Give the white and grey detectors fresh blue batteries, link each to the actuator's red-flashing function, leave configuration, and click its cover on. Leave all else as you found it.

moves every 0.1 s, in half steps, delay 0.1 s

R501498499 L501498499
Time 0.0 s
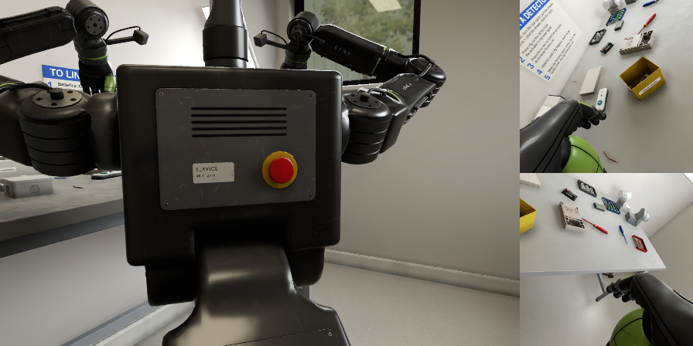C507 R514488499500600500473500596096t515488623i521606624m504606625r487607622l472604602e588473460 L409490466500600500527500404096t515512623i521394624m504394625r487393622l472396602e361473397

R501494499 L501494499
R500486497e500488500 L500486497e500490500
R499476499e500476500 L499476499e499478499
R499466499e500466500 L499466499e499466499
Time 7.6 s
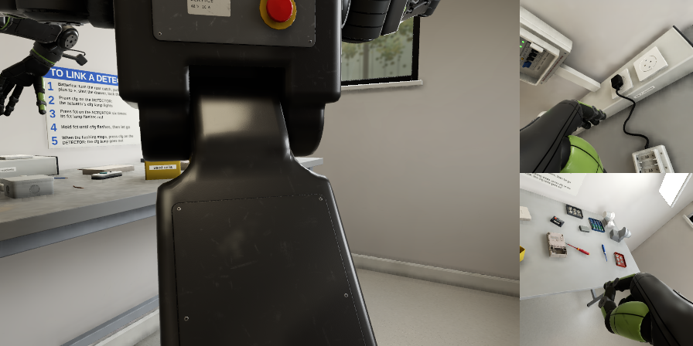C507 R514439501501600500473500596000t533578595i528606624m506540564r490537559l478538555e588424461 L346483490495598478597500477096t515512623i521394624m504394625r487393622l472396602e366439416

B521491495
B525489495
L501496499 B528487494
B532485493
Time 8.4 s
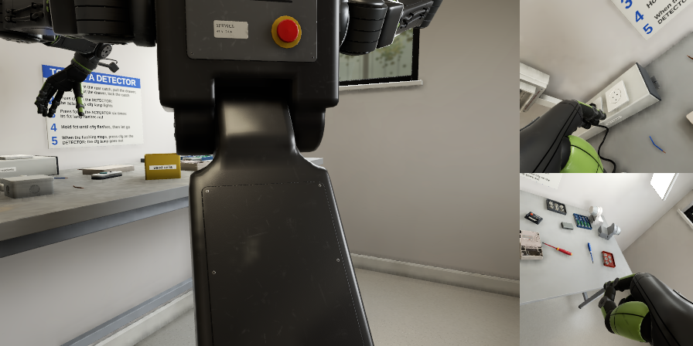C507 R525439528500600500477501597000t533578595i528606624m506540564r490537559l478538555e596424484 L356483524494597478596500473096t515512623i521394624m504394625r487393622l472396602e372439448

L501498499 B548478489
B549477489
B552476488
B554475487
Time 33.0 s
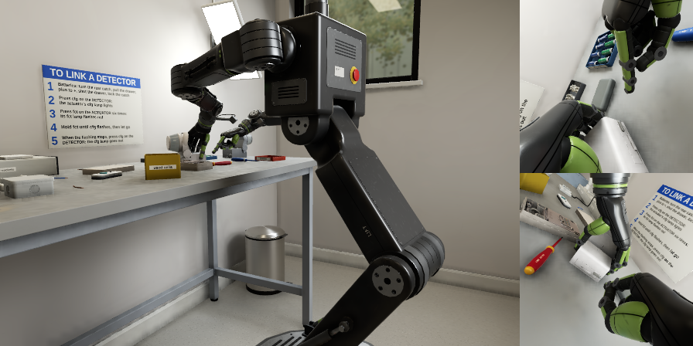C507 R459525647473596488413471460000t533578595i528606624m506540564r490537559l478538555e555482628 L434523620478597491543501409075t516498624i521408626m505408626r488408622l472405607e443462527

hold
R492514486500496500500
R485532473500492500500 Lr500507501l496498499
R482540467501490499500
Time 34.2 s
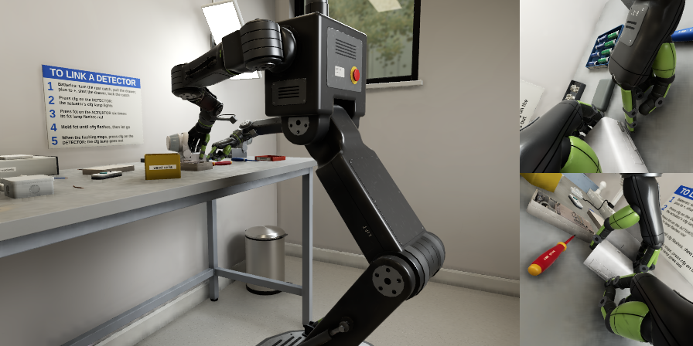C507 R450536638473595485417470453000t533578595i529611622m506540564r490537559l478538555e545487623 L434523620478597491542501409075t516498624i521408625m504408626r488408622l472405607e443462527

Ri500501497
Ri499502498
Ri500504498
R497500494i500506498
R496492496i499501500
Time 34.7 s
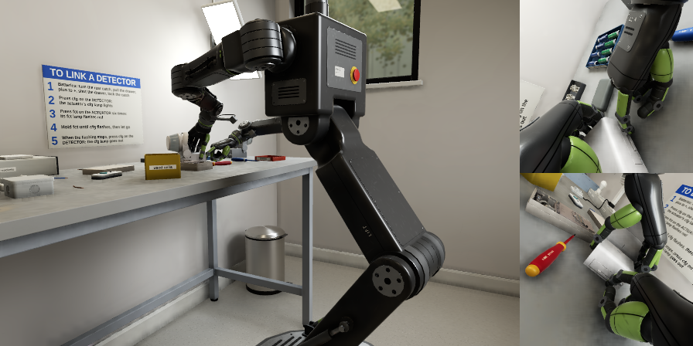C507 R449536637474595485417470453000t533578595i529610619m506540564r490537559l478538555e544487622 L434523620478597491543501410075t515498624i521408626m504408626r488408622l471405607e443462527

R496484496i500506498
R496478496i499501501
R496474496i500505499
R494472497i500504499e498482510
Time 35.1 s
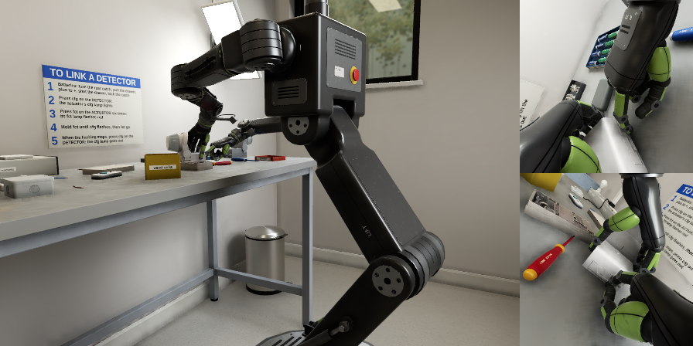C507 R449534637475596486417471453000t533578595i528608621m506540564r490537559l478538555e545486623 L434523620478597491543501410075t515498624i521408626m504408626r488408622l471405607e443462527

R494470503i501505499e497482508
R494478506i501505499
R493484507
R488488511
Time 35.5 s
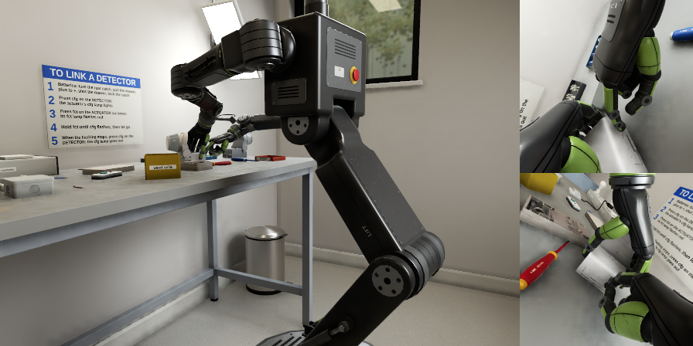C507 R448530638475596486417471453000t533578595i529607622m506540564r490537559l478538555e544483624 L434523620478597491543501410075t515498624i521408626m504408626r488408622l471405607e443462527

R490492513i499505498
R493496507i499506498
R500496503i497507498
R514496500500502500500 Lt503453491m501513498r500507501l495497499
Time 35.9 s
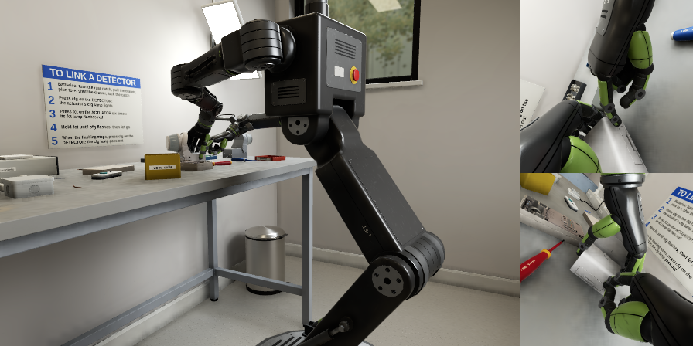C507 R447529640475596486417471452000t533578595i531607622m506540564r490537559l478538555e541482624 L434523620478597491543501410075t515498624i521408626m504408626r488408622l471405607e443462527

R528496498502502496500i496506498
R533494488509502486500i498504498
R525492476513500476500i500498500 Li501526499m501513499r500506500l496496498
R513488471515500475500i501496501
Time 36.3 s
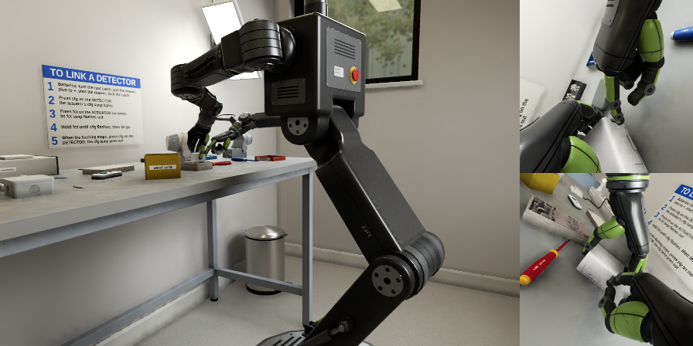C507 R453528639482598490415479452000t533578595i527614620m506540564r490537559l478538555e548480627 L434523620478597491543501410075t515498624i521408626m504408625r488408622l468401605e443462527

R505488470513500476500 Lr500505500l499497498
R493494476507500485500 Lt501454492i500526499r500506500l505502501
R485500481503500494500
R490510490 Ll502500500
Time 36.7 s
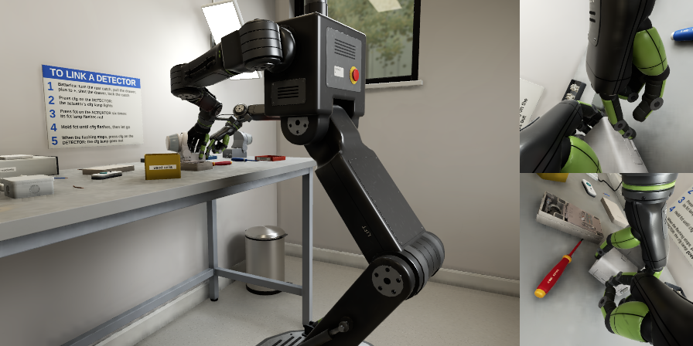C507 R453527633496600497413495451000t533578595i528610621m506540564r490537559l478538555e545477627 L434523620479597491543501410075t515497624i522408626m505407625r488407622l470400605e443462527

R497516497 Ll501502501
R503522500
R507524502
R511532503 Lr500507501l499499500
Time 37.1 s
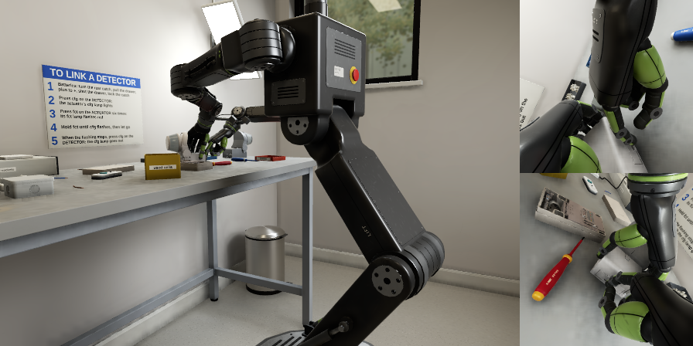C507 R452529633495600497413494451000t533578595i529611621m506540564r490537559l478538555e545479626 L434523620479597491543501410075t515497624i522408626m505407625r488407622l472401605e443462527

R511540503i500498501
R510546502i499497502
R511550500i499493504
R513548499i498490505
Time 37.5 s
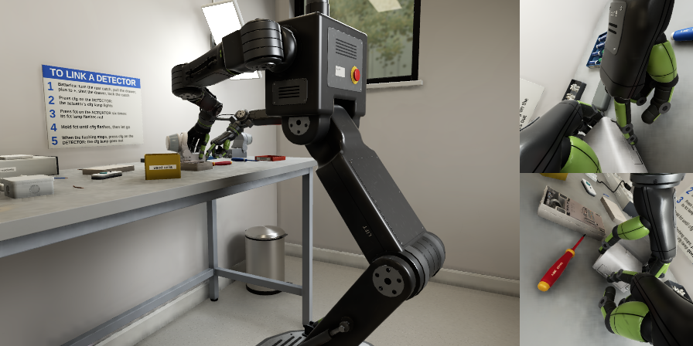C507 R454533635490599495413489451000t533578595i531623615m506540564r490537559l478538555e547482626 L434523620478597491543501410075t515497624i521408626m504407625r488407622l471401605e443462527

R513540499i497486507 Lt503454492r500506500l499500500
R514534500i496482509
R518530502i496477512
R525528506i496473513e508492506
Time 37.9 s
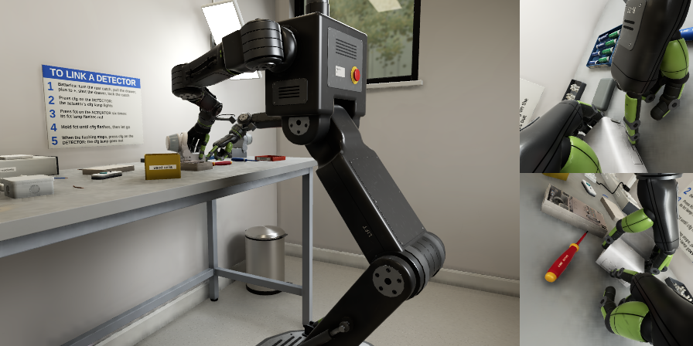C507 R456535636489599493414487451000t533578595i531630610m506540564r490537559l478538555e549483626 L434523620479597491543501410075t515497624i521408626m505407625r488407622l471401605e443462527

R532526513i497470514
R536524518i498467516
R538524516i497464516
R536524518i496462516
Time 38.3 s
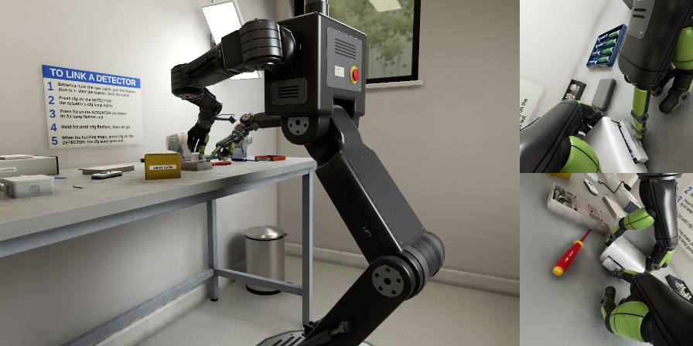C507 R459534637490599494413488451000t533578595i530630610m506540564r490537559l478538555e552482627 L434523620479597491543501410075t515497624i522408626m505407625r488407622l471401605e444462527

R531516515i497470511
R524508510i497469510
R514498503i497469510
R506488500i497469508
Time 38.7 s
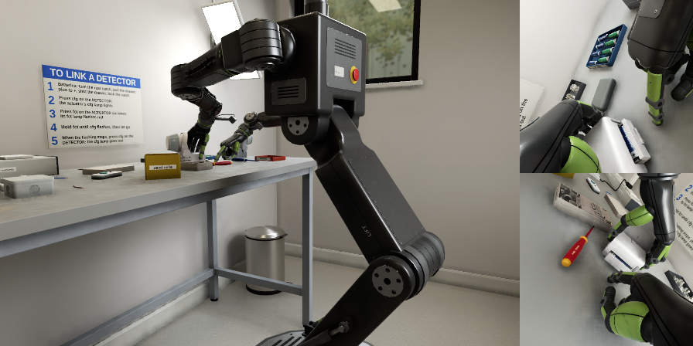C507 R464534640491600495413490451000t533578595i529617619m506540564r490537559l478538555e555481628 L434523620479597491543501410075t515497624i522408626m505407625r488407622l471401605e443462527

R501482499i497472505
R503474500
R507466502i499489500
R510458504i502515498
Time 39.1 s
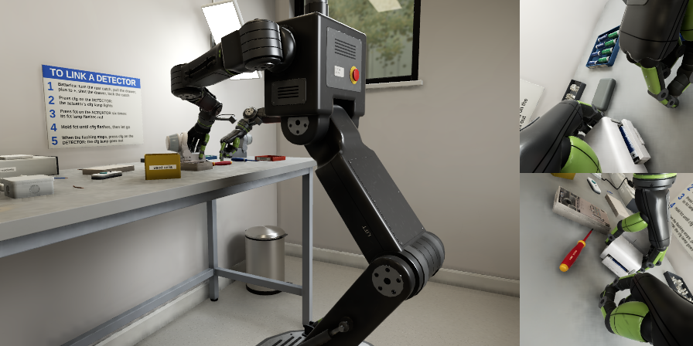C507 R465528640495600497413494451000t533577595i526585626m506540564r490537559l478538555e556477630 L434523620478597491543501410075t515498624i521408626m505407625r488407622l471401605e443462527

R510462504i503523496
R507478502i502522496
Ri501511497
hold
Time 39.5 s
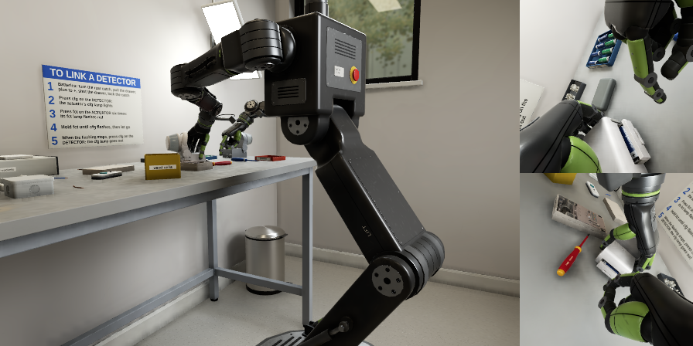C507 R466523641496600498413495451000t533577595i528606623m506540564r490537559l478538555e558475631 L434523620478597491543501410075t515497624i521408626m505407625r488407622l471401605e443462527

hold
R489500508496500507500 Lt504454491m500514498r500507501
R477502516491500517500
R470506521488500520500
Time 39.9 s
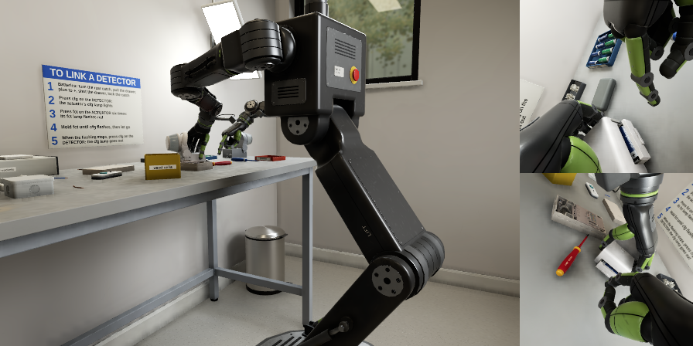C507 R465522642493600496413492451000t533577595i529609622m506540564r490537559l478538555e557476630 L434523620478597491543501410075t515497624i521408626m504407625r488407622l471401605e443462527

R467506523488500520500
R470504521490500518500
R477504516493500515500
R489502508496502510500
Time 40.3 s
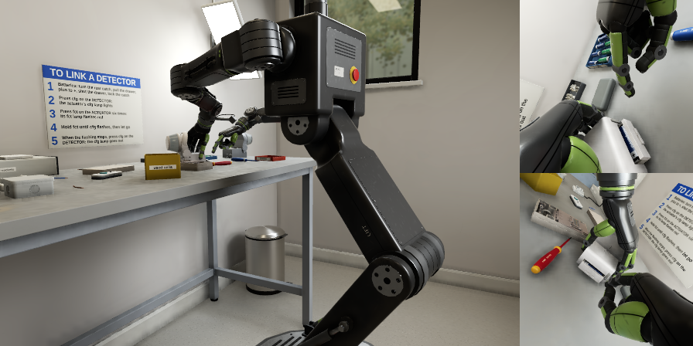C507 R457524647478597487416474452000t533577595i529609622m506540564r490537559l478538555e548480627 L434523620478597491543501409075t515498624i521408626m504408625r488407622l471401606e443462527

hold
hold
hold
R493514481e499502499
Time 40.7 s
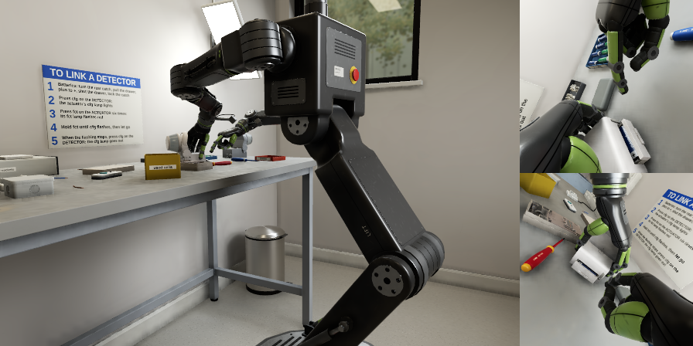C507 R456524648475596486416471453000t533577595i529609622m506540564r490537559l478538555e548480627 L434523620478597491543501409075t515497624i521408626m504408625r488407622l471401606e443462527

R487528463
R484536454
R484538454
R484532463
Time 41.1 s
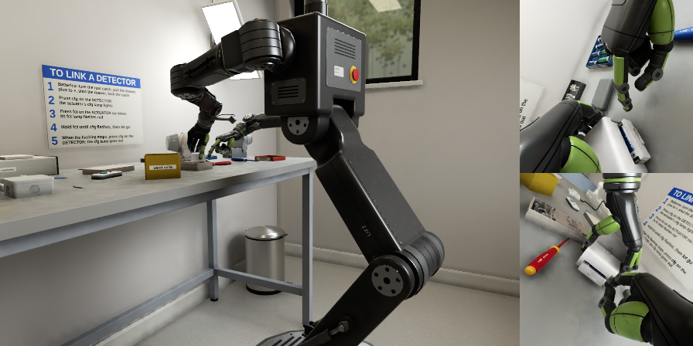C507 R454530642475596486416471453000t533577595i529609622m506540564r490537559l478538555e548483626 L434523620478597491542501409075t515497624i521408626m504407625r488407622l471401606e443462527

R484522474
R482516481
R481516483i501500500 Li499526499r500506500l500499500
R481514483
